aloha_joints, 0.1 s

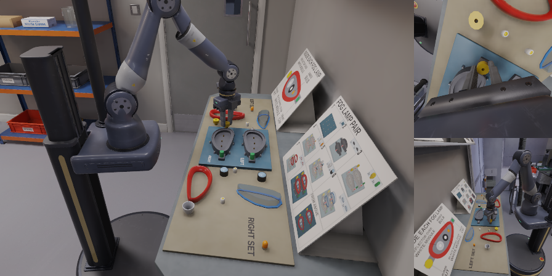R joints -13 34 98 0 47 -110, 459 90 61, 1 0 -100, 84 55 0, 27. Torso joints 542. Base. Camera 307 -953 625, 6 85 -52, 100 -7 -1
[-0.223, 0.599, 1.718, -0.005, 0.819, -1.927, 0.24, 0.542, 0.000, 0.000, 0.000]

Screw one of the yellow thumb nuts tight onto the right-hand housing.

[-0.218, 0.599, 1.716, 0.003, 0.820, -1.457, 0.16, 0.542, 0.000, 0.000, 0.000]
